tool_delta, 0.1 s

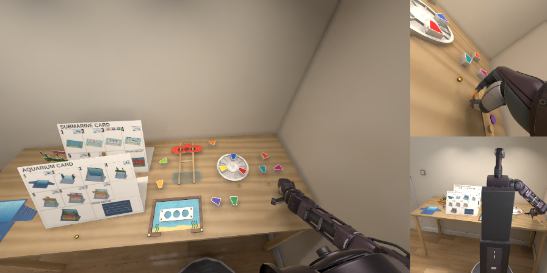R 372 725 341, 14 97 20, 14 -22 97, 9, tips 12 24 104, 13 53 105, 6 37 54, -9 35 48, -18 35 44. Base. Camera 764, 0 71 70, 100 0 0

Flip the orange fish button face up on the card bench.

R508492498500516509491t500507498i501493498m500500501r500500500l500500500 B500500500
